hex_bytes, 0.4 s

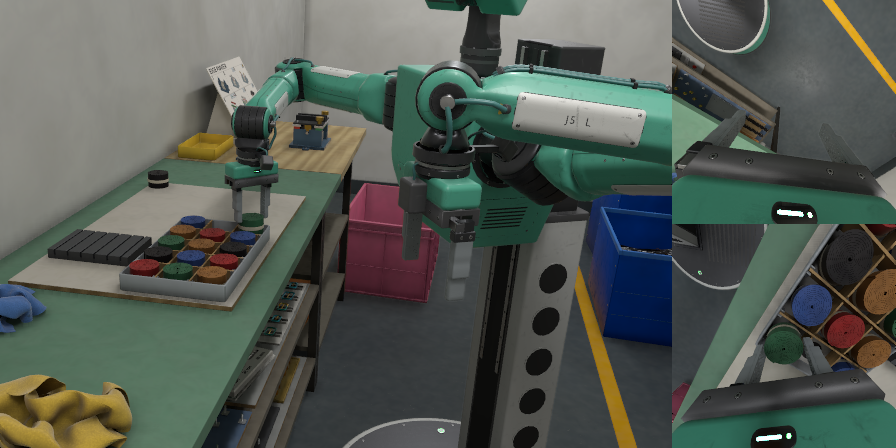R -164 513 1474, 0 100 0, -80 0 -59, 56. L 132 326 769, 0 100 0, 32 0 -95, 110. Base. Camera 594, 2 34 94, 100 -5 0

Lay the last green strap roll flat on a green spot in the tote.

7FF7FC8E080080080094A800800800800800800000800800800
